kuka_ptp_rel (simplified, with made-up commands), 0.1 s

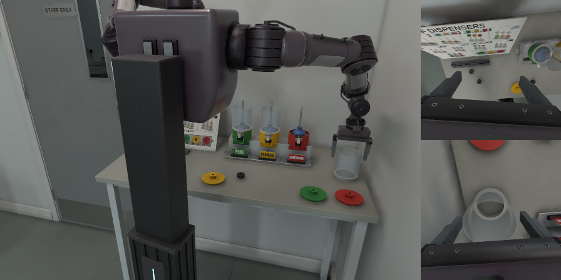R joints 84 46 -123 52 -57 19 -87, 548 -467 958, 0 1 -100, -17 98 1, 110. L joints 129 32 -130 82 -78 34 133, 559 246 1261, 0 0 -100, 0 -100 0, 110. Torso joints 916. Base. Camera -650 -433 1491, 82 41 -39, 44 -90 -2

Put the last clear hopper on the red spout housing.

R: PTP_REL {A1 -0.78, A2 -0.48, A3 -0.04, A4 -0.96, A5 0.57, A6 0.34, A7 -0.09}
